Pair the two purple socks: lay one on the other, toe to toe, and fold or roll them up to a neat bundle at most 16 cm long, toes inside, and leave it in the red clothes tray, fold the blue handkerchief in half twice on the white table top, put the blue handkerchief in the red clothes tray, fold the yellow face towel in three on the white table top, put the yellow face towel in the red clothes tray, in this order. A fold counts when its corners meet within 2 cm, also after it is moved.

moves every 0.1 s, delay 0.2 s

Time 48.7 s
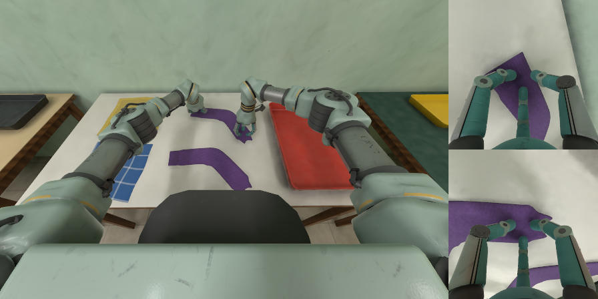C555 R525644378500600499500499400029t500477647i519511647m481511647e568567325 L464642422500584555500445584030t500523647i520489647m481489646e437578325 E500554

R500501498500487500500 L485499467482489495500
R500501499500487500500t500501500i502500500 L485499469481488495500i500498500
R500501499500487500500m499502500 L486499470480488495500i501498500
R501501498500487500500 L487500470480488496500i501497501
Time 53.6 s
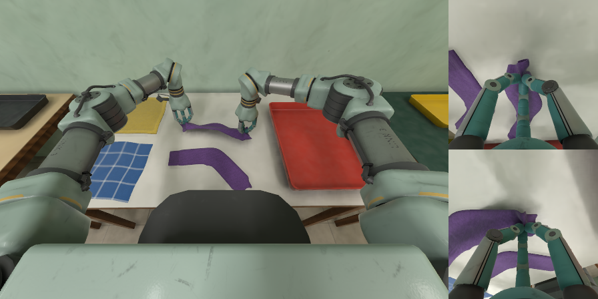C555 R523630371500600500536500407000t500493647i509506648m494502647e574557325 L451630388500600500464500593000t500505648i509493648m494497646e421565325 E500554

R490480436500505500500 L494481451500505500500
R489492434499505500500 L493491450499505500500
R489504434499505500500e508513497 L494503449499505500500
R489514435499505500500e504522498 L494513450499505500500
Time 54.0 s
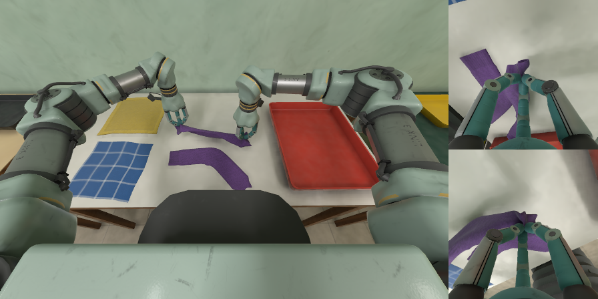C555 R519621350500600501530501405000t500493647i509506648m494502647e583551323 L449621373500600501470499595000t500505648i509493648m494497646e402560319 E500554

R490524438499505500500 L494525453499505500500e475523480
R491532443500505500500 L494532457499505500500
R491541449500506501500 L495541461499505500500
R492545456500506501500 L496544466500506500500
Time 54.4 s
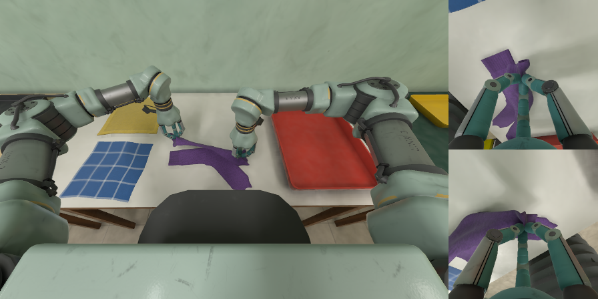C555 R516626332500600500526500403000t500493647i509506648m494502647e585556323 L447626359500600500474500597000t500505648i509493648m494497646e394564314 E500554

R494540465499505501500 L497540474500505500500
R496531475499504500500 L499531482500505499500
R498518486500503500500 L500518489
L500508494500502500500
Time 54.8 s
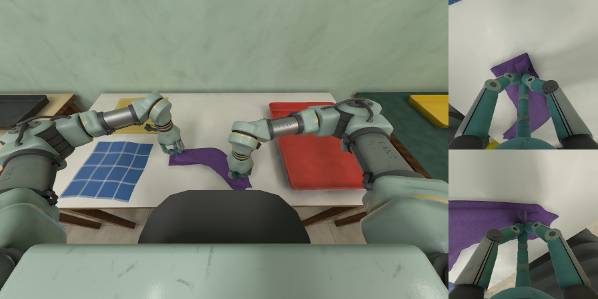C555 R513641319500600500520500402000t500493647i509506648m494502647e582569322 L445640349500600500480500598000t500505648i509493648m494497646e389573308 E500554

R501502497
hold
hold
hold
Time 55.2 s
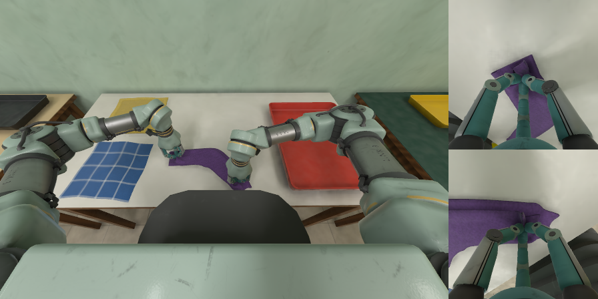C555 R512644316500600500518500402000t500493647i509506648m494502647e581573321 L445643347500600500483500598000t500505648i509493648m493497646e388576307 E500554

R501490499t500507496i489493493m509496495 L501489499t500490495i489509493m508504495
R501478499t500483504i510505502m487509504 L502477498500499500500t500508499i504500498m493495500
R503460500500501500500t500454504i541523503m457526504 L511461494500494500500t500529501i524488500m474484502
R506447501500502500500t500434499i552530500m443534500 L522452489500488500500t500540500i533482499m466480501
R518442505500507500500t500450496i546527497m453528497 L537458483500479500500t500531499i530483500m470482501
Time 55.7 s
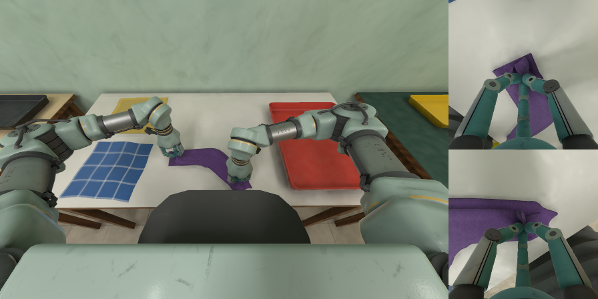C555 R513640316500600500518500402010t500486649i512507648m490505648e581571322 L445640347500600500482500598005t500509647i510493647m491495645e388574307 E500554

R532447510500512500500t500473494 L549471478500472500500t500520498
R548460515500517500500 L556485474500468500500
R557472518500521500500i504502498 L559491472500467500500
R563481520500523500500t500499500 L559495472500466500500
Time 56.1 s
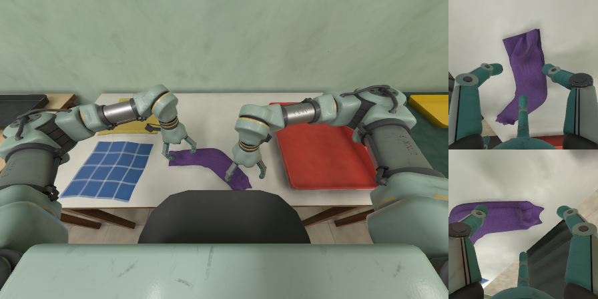C555 R519623318500600500509500400129t500427647i562536648m438536648e587560322 L457628342500600500460500591079t500547647i542476647m459476647e392570311 E500554

R564485520500524500500m499500499 L559497472499466500500
R564486520500524500500 L558499472499465500500e552514520
R563486520500524500500 L558501472500465500500e553510519
R563486520500524499500 L557503472500465500500e553502518
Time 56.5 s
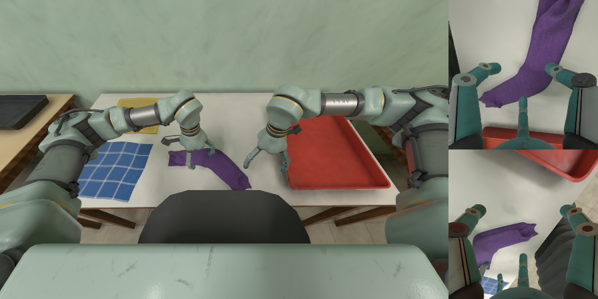C555 R538616325499600500483500401133t500425646i564537647m436537647e605555312 L476626333500600500429500570083t500550647i543475647m457475647e405575318 E500554

R563486521500524499500 L557504472500466500500e555503515
R563486520500523499500 L557506473500466500500e557503512
R560487520500522500500 L557508473500466499500e559512506
R551488516500519500500 L557511473500466499500e559518501
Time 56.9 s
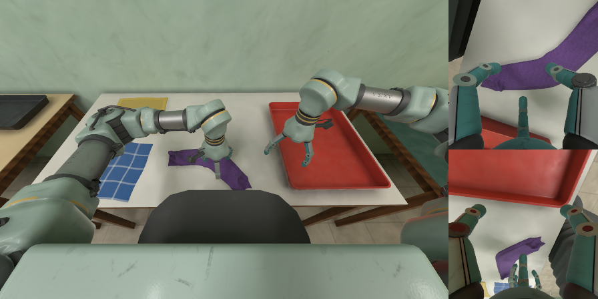C555 R559612332500600500457500410133t500425647i564537647m435537646e620552299 L494627324500600500407500538083t500550647i543475647m457475647e423577324 E500554

R539490512500515500500 L554513473500467499500
R523493507500509499500 L542518478500474500500
R510496503500505499500 L528521485500482500500
L514517492
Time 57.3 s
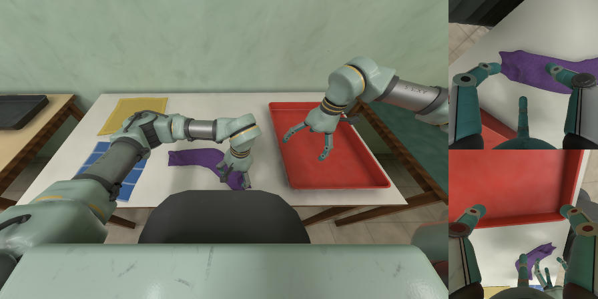C555 R576609337499600500439499420133t500425647i564537647m435537646e627550289 L513631315500600500400500501083t500550647i543475647m457475647e442581325 E500554

L505509496501496499500
hold
hold
L499499499500500500500
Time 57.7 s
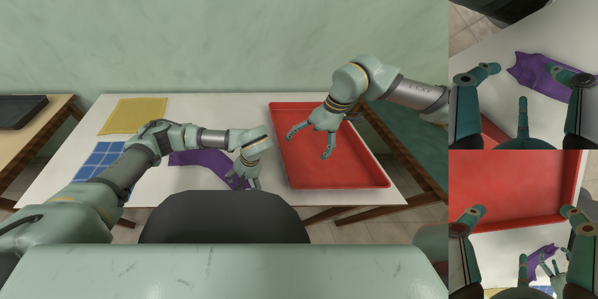C555 R577608338500600500437500422133t500425647i564537647m435537646e628549288 L518637312500600500401500489083t500550647i543475647m457475647e450587323 E500554

hold
hold
L499499500
R498499499 L498499501
hold
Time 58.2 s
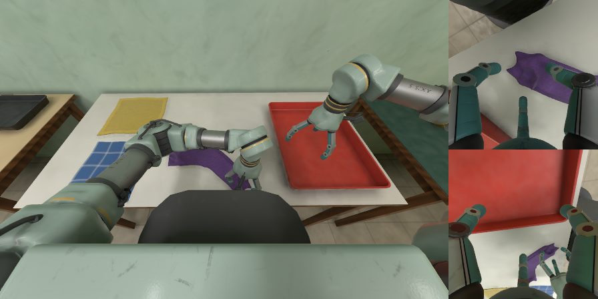C555 R577608338500600500437500422133t500425647i564537647m435537646e628549288 L518637312500600500401500489083t500550647i543475647m457475647e450587323 E500554

hold
L499499500
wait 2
L499507497t500495500i496503500m504503500
L498516495
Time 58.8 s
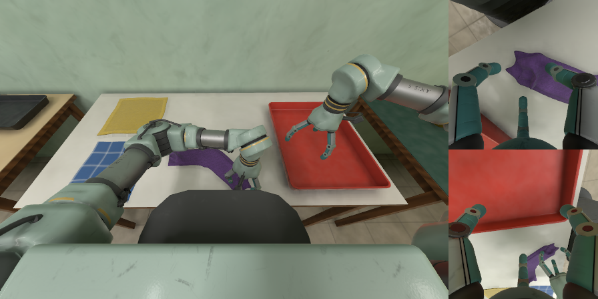C555 R577609338500600500437500422133t500425647i564537647m435537646e628549289 L518637313500600500401500489083t500550647i543475647m457475647e449587323 E500554

L498522494t500495500i496503500
L498522495t500495500i496502500m504502500
L498516497t500495500i496502500m505502500
Lt500495500i496502500m505502500
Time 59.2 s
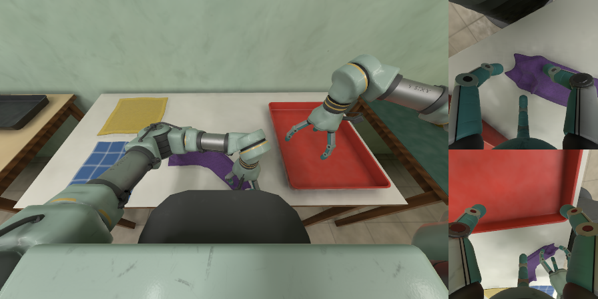C555 R577609338500600500437500422133t500425647i564537647m435537646e628550289 L518642312500600500401500489074t500545647i539478647m461478647e449591321 E500554

Lt500495500i496502500m505503500
R499499500 Lt500495500i496503500m505503500
Lt500498500i496503500m505503500
Lt500499500i495503500m505503500
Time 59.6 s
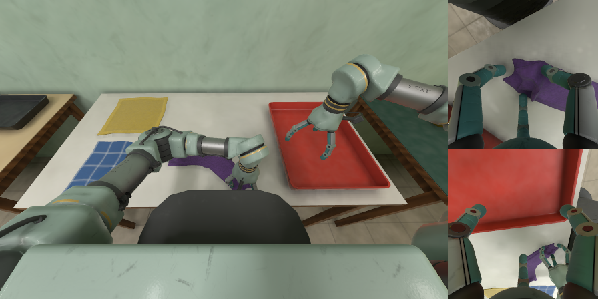C555 R577609338500600500437500422133t500425647i564537647m435537646e628550289 L518644312499600500401499489066t500542647i535480647m465479647e449592321 E500554

Li495502500m505503500
Li495502500m505503500
Lt500499500i495502500m505503500
Li495503500m505503500
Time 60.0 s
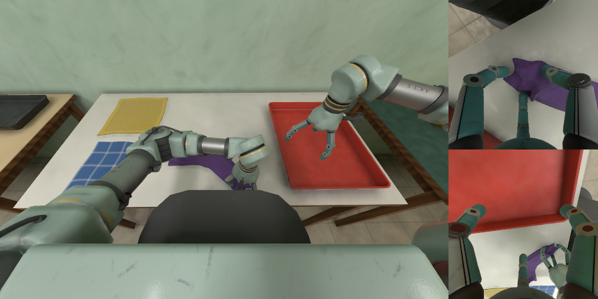C555 R577609338500600500437500422133t500425647i564537647m435537646e628550289 L518644312499600500401499489059t500542647i530483647m469482647e449592321 E500554

Lt500499500i496503500m505503500
Li496503500m505503500
Li495503500m505503500
Lt500499500i495503500m505503500
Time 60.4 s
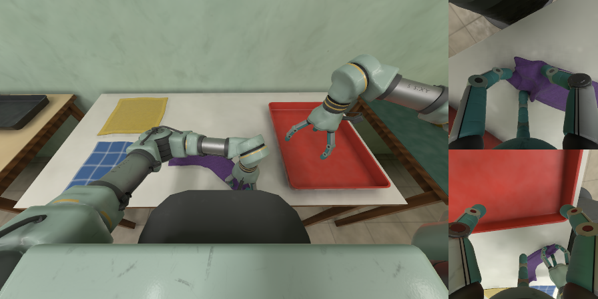C555 R577609338500600500437500422133t500425647i564537647m435537646e628550289 L518644312499600500401499489052t500542647i525485647m473484647e449592321 E500554

Li495503500m505503500
L499502498i495503500m505503500
Lt500499500i495503500m505503500
Li495503500m505503500
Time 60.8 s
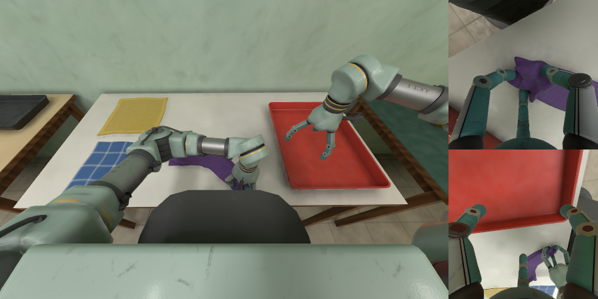C555 R577609338500600500437500422133t500425647i564537647m435537646e628550289 L518644312499600500401499489045t500542646i520489647m477487647e449592321 E500554

Li495503500m505502500
Lt500500501i495503500m505502500
Li495503500m505502500
Li495503500m505503500
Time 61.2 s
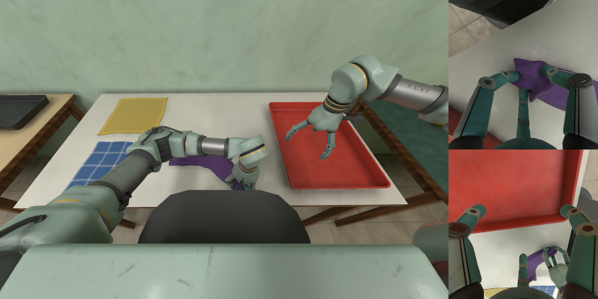C555 R577609338500600500437500422133t500425647i564537647m435537646e628550289 L518644312499600500401499489037t500542646i514492647m482490647e449592321 E500554

L499501499i494503500m505503500
Li494503499m506503499
Lt500500499i494503499m506503499
Li493503499m506503499
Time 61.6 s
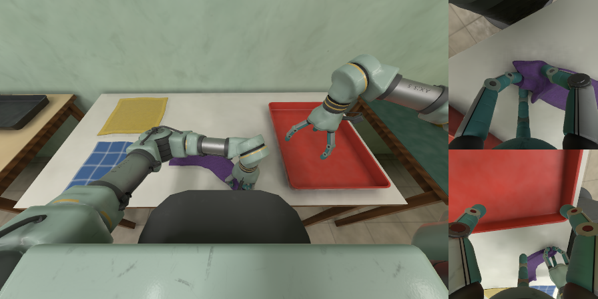C555 R577609338500600500437500422133t500425647i564537647m435537646e628550289 L518644312499600500401499489030t500542647i510495648m486493647e449592321 E500554

Li493503499
L498499499i494502498m503500499
L497491500499498497500t500496500i492503495m507502496
L494480502497495494500t500492499i488505492m512505493
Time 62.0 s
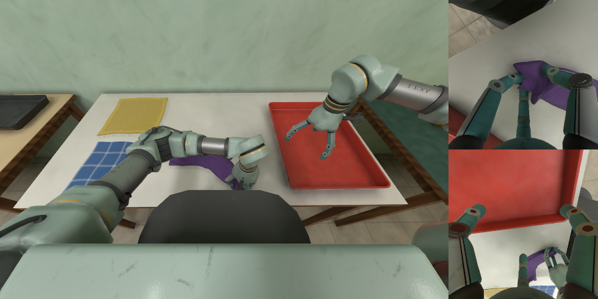C555 R577609338500600500437500422133t500425647i564537647m435537646e627550289 L518644312500600500401500489026t500542646i507498649m488495648e449592321 E500554

L489464506495490489500t500490499i486507491m515506492
L482454511494487486500i485506492m515505493
L473453518492484482500t500495499m515504493
L465460524491482480500t500496499i483504492m516504493
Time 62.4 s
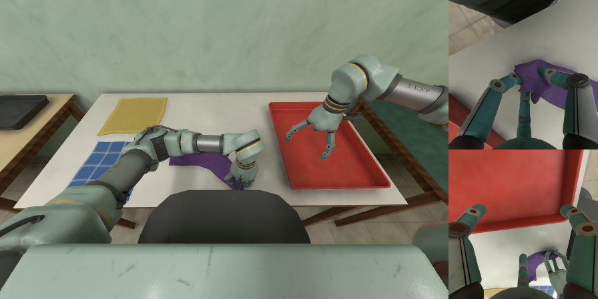C555 R577609338500600500437500422133t500425647i564537647m435537646e627549289 L517639312505600498401505484020t500535645i506500647m488498646e445592321 E500554

L458472530491481479500m517504493
L454482534491481479500i483504492
L451493536491481479500t500498500m518504493
L451502536491481479500t500498500
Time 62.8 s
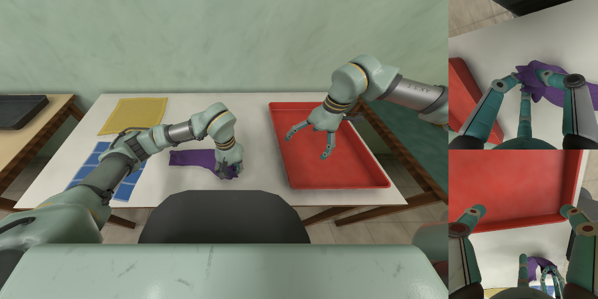C555 R577609338500600500437500422133t500425647i564537647m435537646e628550289 L508626319527596491409522464016t500530645i506503647m489500647e427594318 E500554

L451513535491481480500t500497500m518504492
L454521533491481480500m518504491
L459529529491481480500t500497499i481503490m519504491
L465532524492481479500
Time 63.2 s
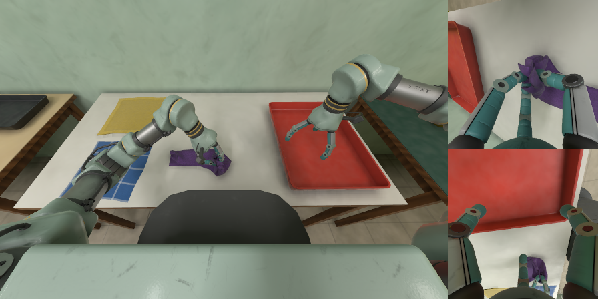C555 R577609338500600500437500422133t500425647i564537647m435537646e628550289 L492626333553584490429538441015t500528645i507504648m490501648e405606301 E500554

L473530517492482480500
L480525511493483482500t500499500
L488515506495488488500
hold
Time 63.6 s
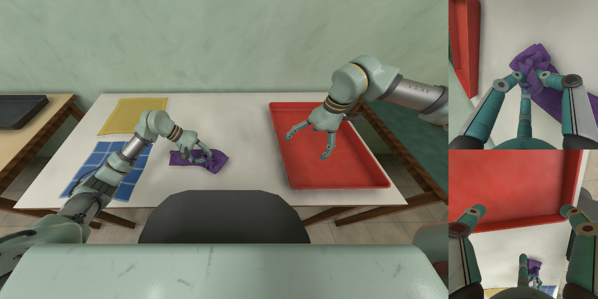C555 R577609338500600500437500422133t500425647i564537647m435537646e628550289 L481635341573568495453545424014t500526644i508505648m491501648e401616287 E500554

L499501501m518504491
Lt500498500
hold
hold
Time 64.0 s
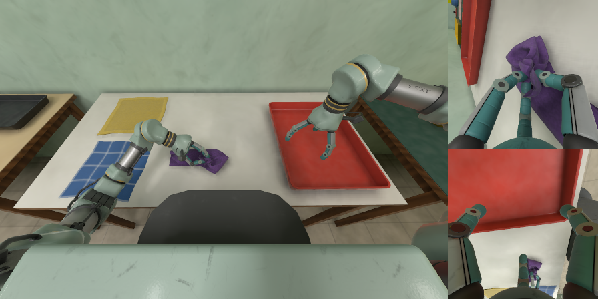C555 R577609338500600500437500422133t500425647i564537647m435537646e628550289 L479638343578562499462545419014t500526644i508505648m491501648e401619283 E500554

Lm519504491
hold
L501498498
L501498498500500499500t500498499m519505491
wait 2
L500499499
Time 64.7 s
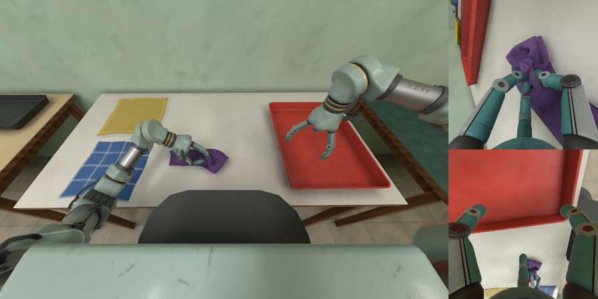C555 R577609338500600500437500422133t500425647i564537647m435537646e628550289 L480638343578563499462545419013t500526645i508505648m492501648e401619283 E500554

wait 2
L493490499t500501500i484499492m514502493
L487480499500501500500t500509502i503488499m495491499
L482469500502504501500t500518502i524476499m475480499
L482465499505510502500t500519502i529474498m468477499
